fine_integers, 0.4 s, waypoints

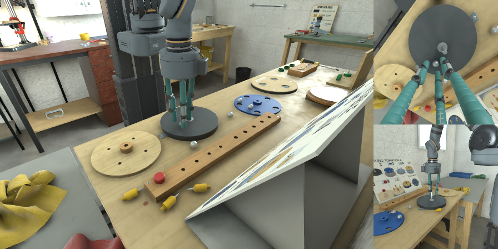R 504 -166 908, -1 0 -100, 0 100 0, 36. Base. Camera 911 -472 1213, -66 52 -54, 63 77 -3
50446,-16573,90772,18,-31360,-7,3595,0,0,0

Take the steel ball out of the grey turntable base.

50414,-16551,89615,66,-31346,-15,1095,0,1,0
